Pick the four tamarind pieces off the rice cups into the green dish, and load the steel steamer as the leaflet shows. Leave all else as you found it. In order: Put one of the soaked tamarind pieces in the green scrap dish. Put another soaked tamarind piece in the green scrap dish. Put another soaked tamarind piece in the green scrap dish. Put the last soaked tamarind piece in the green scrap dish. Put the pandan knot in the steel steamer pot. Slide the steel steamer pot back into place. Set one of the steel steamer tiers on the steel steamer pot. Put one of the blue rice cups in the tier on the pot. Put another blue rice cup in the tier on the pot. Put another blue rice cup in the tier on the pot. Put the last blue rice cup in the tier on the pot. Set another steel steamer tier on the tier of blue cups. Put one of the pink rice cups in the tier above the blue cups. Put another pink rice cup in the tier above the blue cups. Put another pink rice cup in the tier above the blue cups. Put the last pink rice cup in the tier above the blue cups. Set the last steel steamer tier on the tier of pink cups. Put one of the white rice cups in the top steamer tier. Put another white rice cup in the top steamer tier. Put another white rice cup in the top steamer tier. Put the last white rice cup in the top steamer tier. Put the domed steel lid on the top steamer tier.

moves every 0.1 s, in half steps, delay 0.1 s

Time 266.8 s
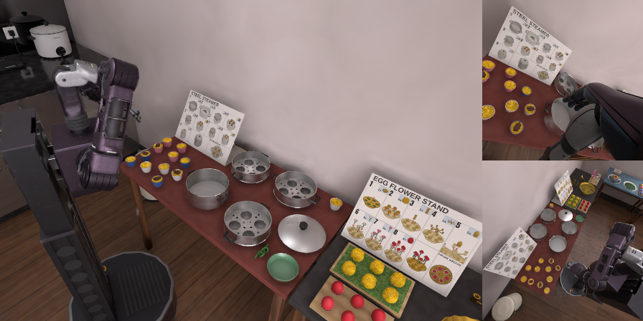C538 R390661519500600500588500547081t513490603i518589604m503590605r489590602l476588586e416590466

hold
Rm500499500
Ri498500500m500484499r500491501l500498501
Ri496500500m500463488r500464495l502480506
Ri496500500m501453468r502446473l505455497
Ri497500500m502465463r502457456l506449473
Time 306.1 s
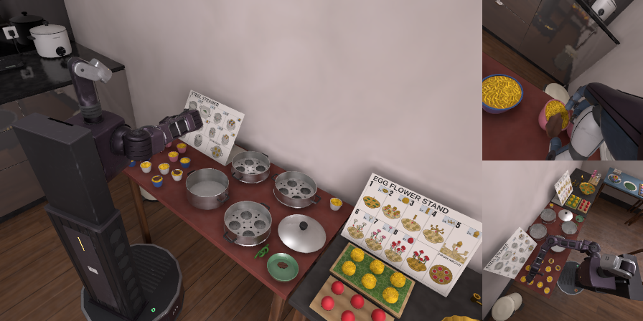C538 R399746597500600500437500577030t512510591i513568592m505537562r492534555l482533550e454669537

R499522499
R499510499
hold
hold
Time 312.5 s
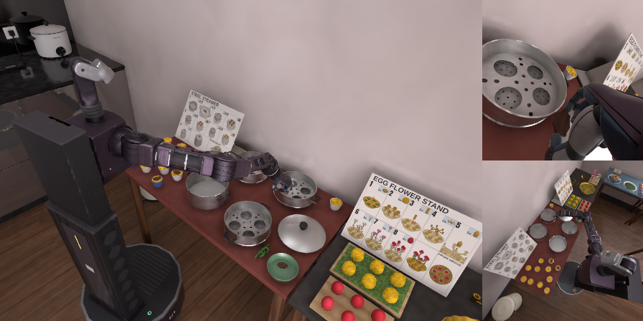C538 R559733495501600500600499499024t514514591i513564592m505537557r492534551l482534547e493663451

B499500426
B500500425
B500500425
B500499429
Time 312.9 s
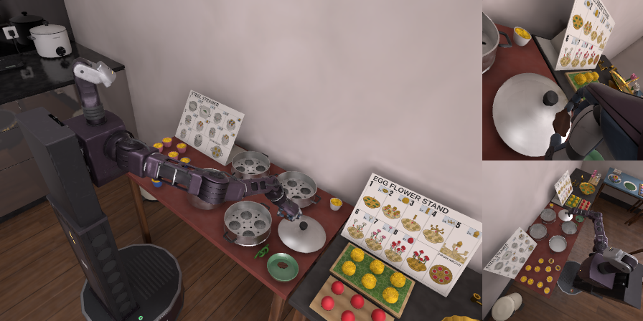C538 R560733453500600500597499477024t514514591i513564592m505537557r492534551l482534547e486663426

B499499437
B500499446
B500500457
B500500468
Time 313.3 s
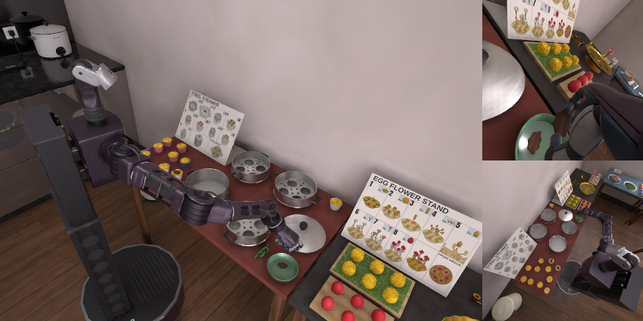C538 R554733419500600500592500460024t514514591i513564592m505537557r492534551l482534547e476663405

B500500483
hold
hold
hold
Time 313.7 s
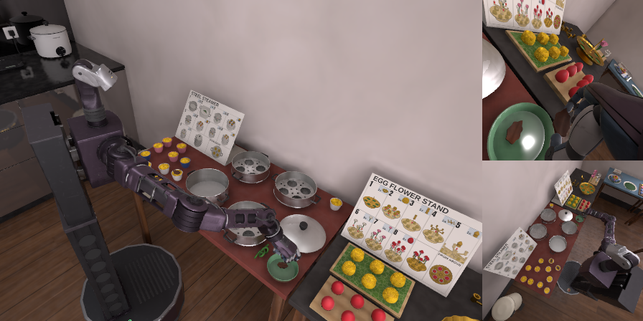C538 R552733412500600500590500456024t514514591i513564592m505537557r492534551l482534547e472663399

hold
hold
R496516499
R494536499
R492544499
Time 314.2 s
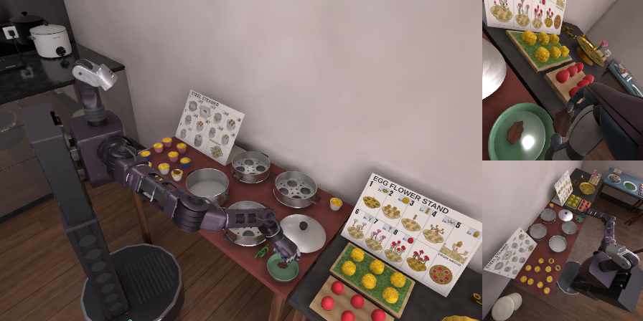C538 R552734412500600500590500456024t514514591i513564592m505537557r492534551l482534547e472663399

R492544499t499501500i501497499
R494548497
R494556497
R496556499
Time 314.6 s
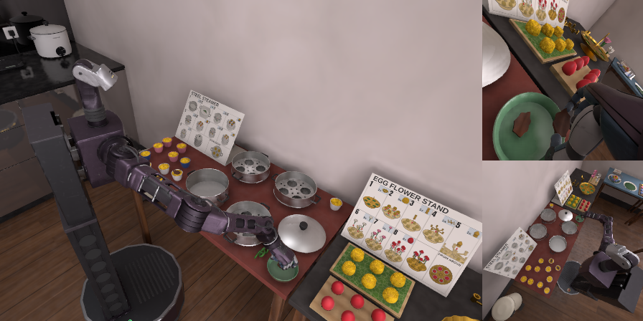C538 R551744411500600500590500456024t513514591i514564592m505537557r492534551l482534547e473667402

R496554501
R498540500
R498526500
R498516502
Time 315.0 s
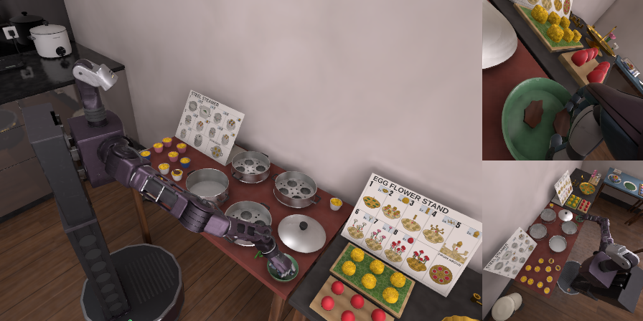C538 R551755411500600500590500456024t513514591i514564592m505537557r492534551l482534547e475673406

R498510502
hold
hold
hold
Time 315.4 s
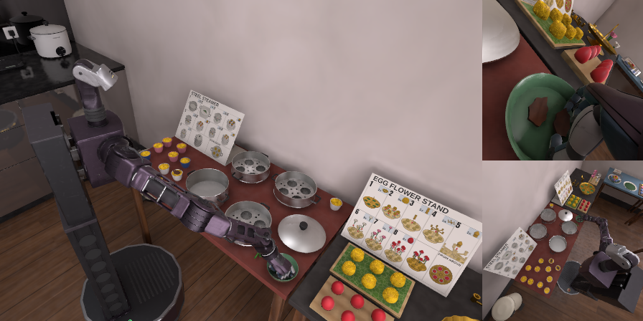C538 R551758411500600500590500456024t513514591i514564592m505537557r492534551l482534547e476675408

hold
hold
R496498497
hold
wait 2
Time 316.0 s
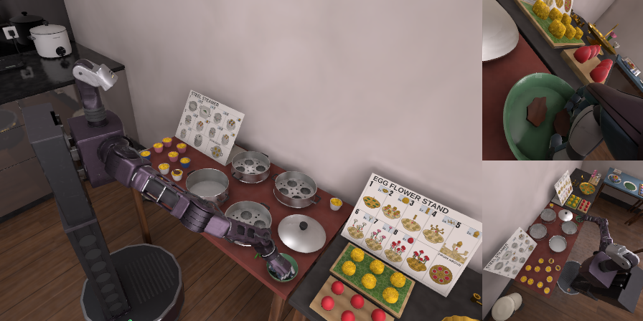C538 R550758410500600500590500456024t513514591i514564592m505537557r492534551l482534547e475675408

R498494502i500499500
R498486502t501500500i500499500
R498468502t499498500i500502500
R495452503500498500500t499496500i500504499
R486446514500486500500i500503500
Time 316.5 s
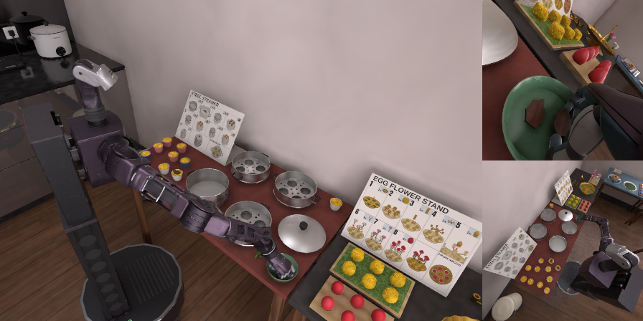C538 R550755411500600500590500456025t513513591i514565592m505537557r492534551l482534547e475673406

R473448528500474500500i500503500m500500501r500500501
R461458543500466500500i499501500m500500503r500500502l500500501
R454468552500462500500m500500504
R449476557500462500500r500500502l500500501
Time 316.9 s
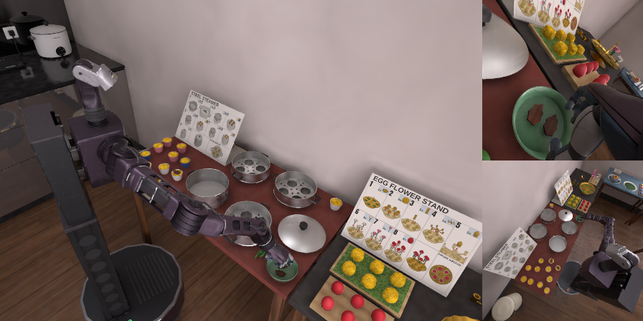C538 R546745416501600499596499471030t512510591i514568591m505537559r492534552l482534547e470666397

R449480559502462500500m500500502r500500502l500500501
R449484559502462502500l500500501
R449486559500460502500r500500502l500500501
R449488559500462502500
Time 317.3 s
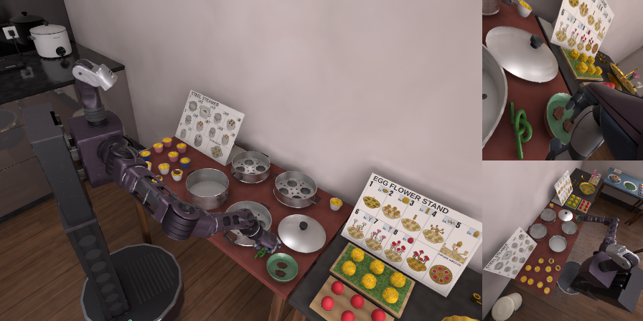C538 R535741427501600500600499498030t512510591i513568591m505537562r492534554l482534548e465663391

R447490559500462500500
R446490561502462500500l500499501
R447490559502462502500
R449492559500462502500
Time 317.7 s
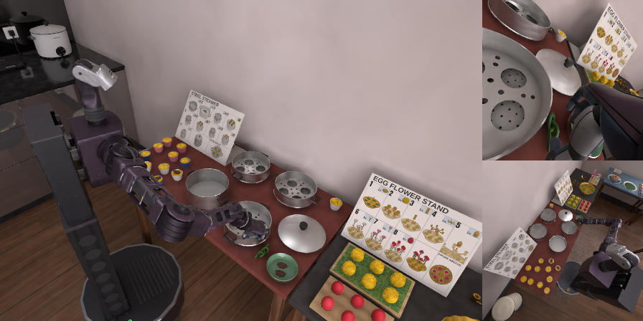C538 R524738439501600500596499526030t512510591i513568591m505537562r492534556l482534549e463661389

R449492559500462500500
R446492561500462500500
R446492561500460502500
R449494559500462502500
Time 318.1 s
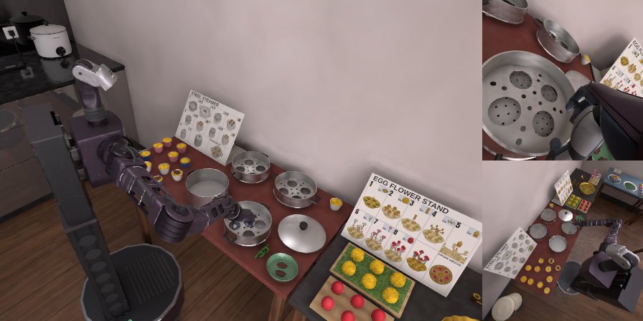C538 R515737450501600500587499549030t512510591i513568591m505537562r492534556l482533550e462661388

R448494561500462500500
R449494559500462500500e516498513
R446494561500462502500
R449492559500462502500
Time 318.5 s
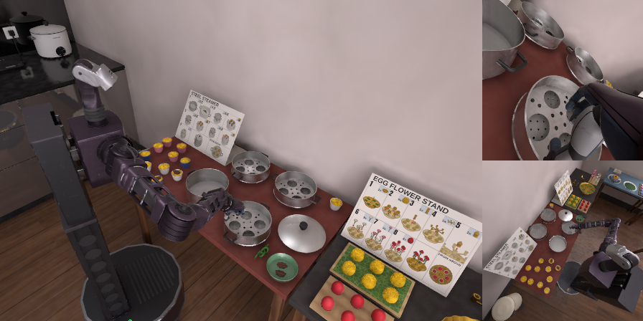C538 R502735464501600499568500574030t512510591i513568591m505537562r492534556l482533550e465662390

R451496555500464500500
R468496536502478500500
hold
hold
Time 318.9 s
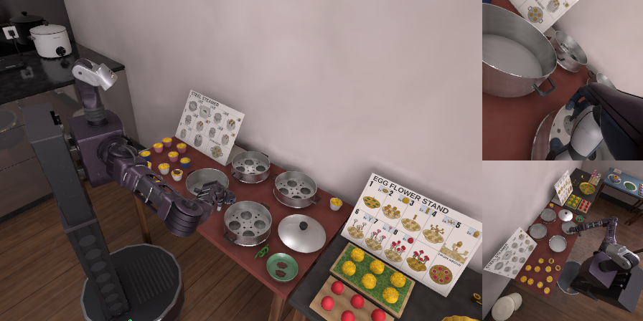C538 R493734474501600500549500587030t512510591i513568591m505537562r492534556l482533550e468663394

R500500500500500500500
hold
R495500505500498500500
R478496525500484500500
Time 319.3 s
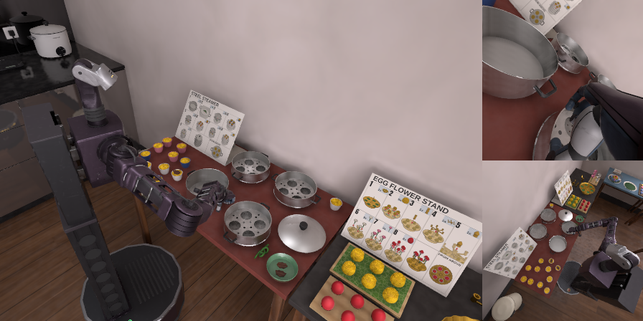C538 R493734474501600500548500588030t512510591i513568591m505537562r492534556l482533550e468663394

R459494546500470500500
R449494559498464500500
R446496561498462500500e532502541
R449496559500462500500e533498548
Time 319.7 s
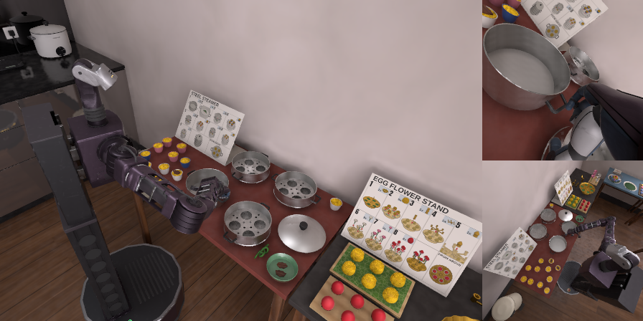C538 R486733482501600500532500595030t512510591i513568591m505537562r492534556l482533550e472664399

R448494559500462500500
R446494561500462502500
R446494561500462502500
R447494559500462500500
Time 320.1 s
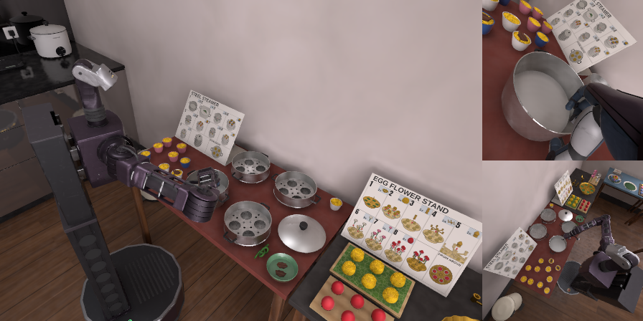C538 R475732494501600499505501600030t512510591i513568591m505537562r492534556l482533550e479664410

R447494559500462500500
R449496559500462500500
R447496559500462500500
R447494559500462502500e520488580
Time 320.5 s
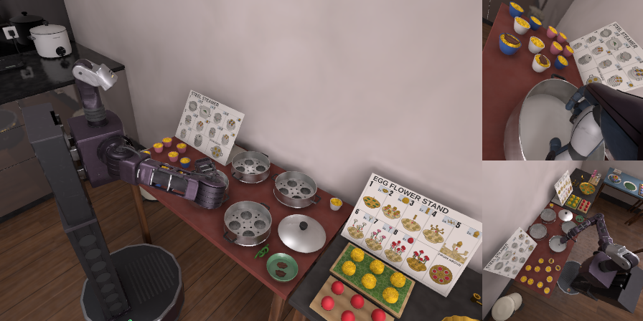C538 R464731506501600499477501597030t512510591i513568591m505537562r492534556l482533550e484664424

R447494559502462502500e515486585
R449494559502464500500e510492582
R449494559500464500500
R447494559500462500500
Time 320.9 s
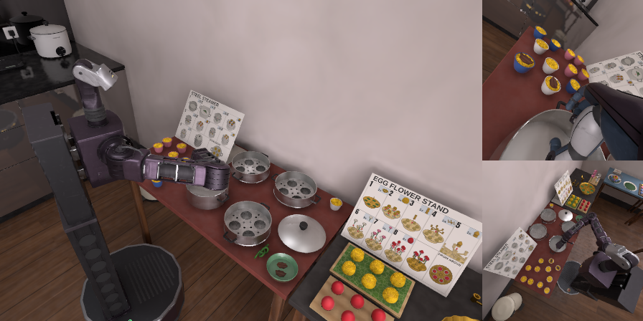C538 R453730519500600500451500587030t512510591i513568591m505537562r492534556l482533550e488662442

R447494559500462500500
R447494559500462500500
R447496559500462500500
R449498555500464500500
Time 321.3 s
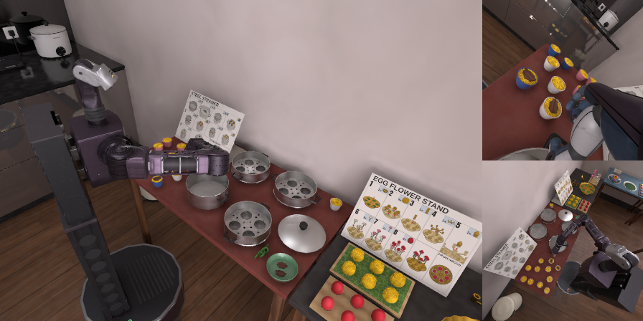C538 R442729531501600499429501570030t512510591i513568591m505537562r492534556l482533550e486663460

R452498551500466500500
R461504543502472500500
R471510530502478500500e481512542
R483510516500488500500e488506526
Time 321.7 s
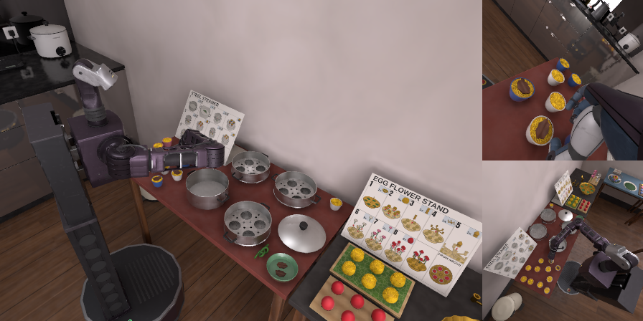C538 R433729540501600499415501552030t512510591i513568591m505537562r492534556l482533550e481667475

hold
hold
hold
hold
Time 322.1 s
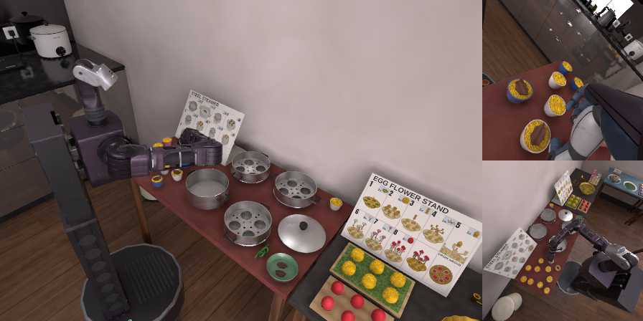C538 R431731543500600500411501546030t512510591i513568591m505537562r492534556l482533550e480668478

hold
R500502500
hold
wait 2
R498522502
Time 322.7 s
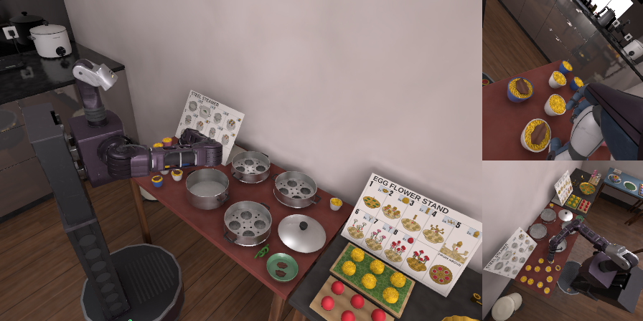C538 R431731543500600500411500546030t512510591i513568591m505537562r492534556l482533550e480668478

R500546502
R500560502
R500560500
R498556500
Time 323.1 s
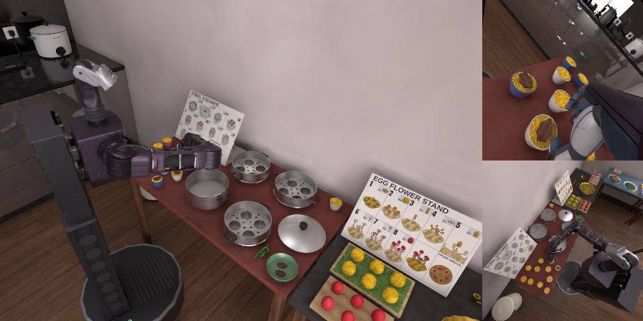C538 R431737544500600500411500546030t512510591i513568591m505537562r492534556l482533550e478674478

R498550500
R498536500
R498522500e495508503
R498510500
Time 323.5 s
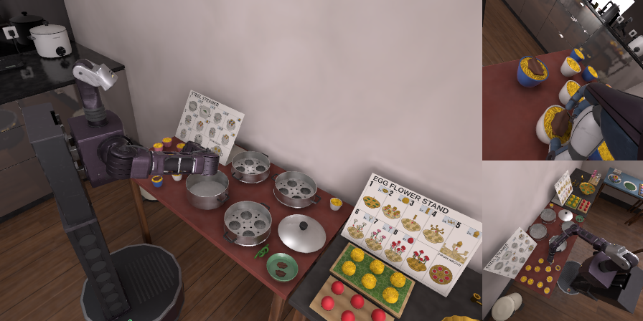C538 R431749543500600499411500546030t512510591i513568591m505537562r492534556l482533550e476681479

hold
hold
Rt501503500i501495501
Rt501504500
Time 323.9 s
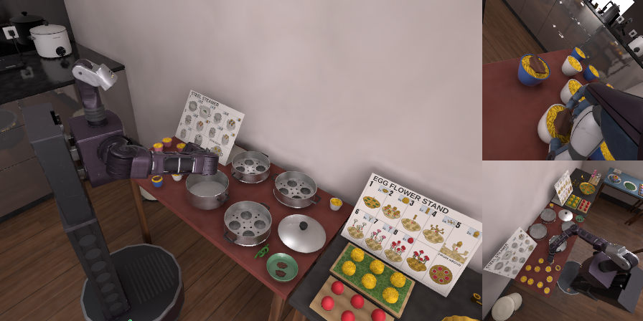C538 R431750543500600500411500546030t512510591i513568591m505537562r492534556l482533550e476681479

Rt500501500
Rt500499500i500495501
hold
Ri500495501
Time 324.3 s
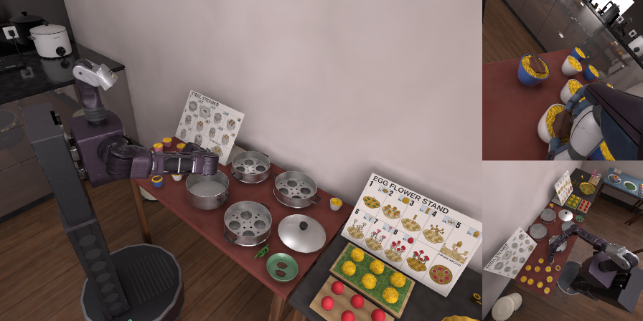C538 R431750543500600500411500546028t513510591i514563591m505537562r492534556l482533550e476681479

Ri500500501
Rt500503500i500499500m500500499r500500498l500500499
R500502500m500500497l500500498
R500498500t500503499i500498500r500500497
R498490500m500500497l501501498
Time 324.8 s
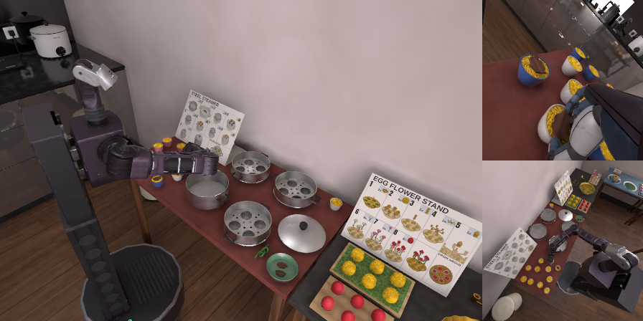C538 R431750543500600500411500546026t513510592i514561591m505537561r492534554l482533549e476681479

R498472500500504500500t500503499i500496500r500500498
R502452498500508500500
R515440484500520500500
R529436466500530500500
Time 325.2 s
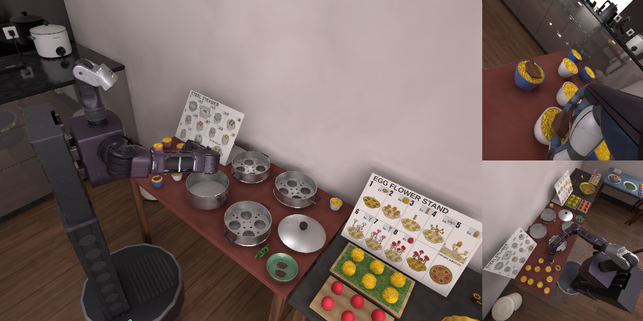C538 R431746543500600500412500548025t513512591i514561592m505537558r492534552l482534547e478677478

R546448448500534500500e537440429
R560464436500536500500
R565476429500538500500
R566486427498538500500
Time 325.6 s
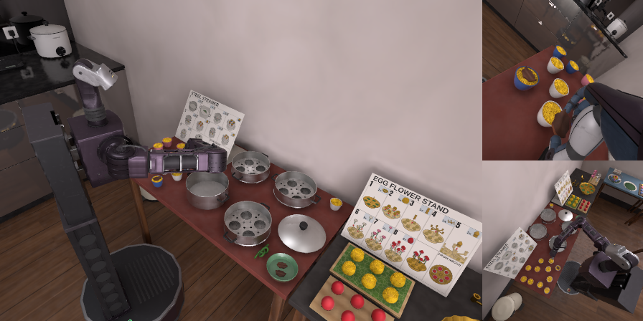C538 R441734533500600500427500568024t513512591i514561592m505537558r492534552l482534547e485666463

R568492425498538500500
R570494428500538500500
R568496427500538500500e493484400
R566498427498538500500e486486405
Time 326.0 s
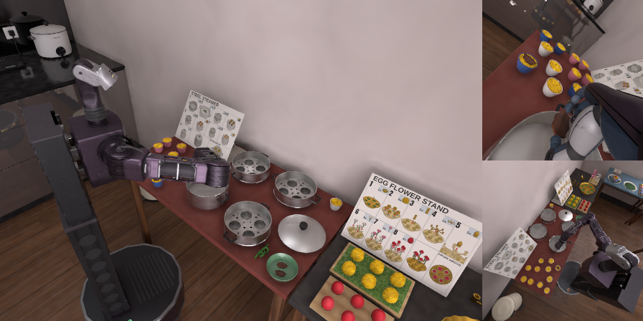C538 R454732520500600500446500584024t513512591i514561592m505537558r492534552l482534547e488662441

R568500427498538500500
R568502427498538500500
R570502428500538500500
R568502427500538498500
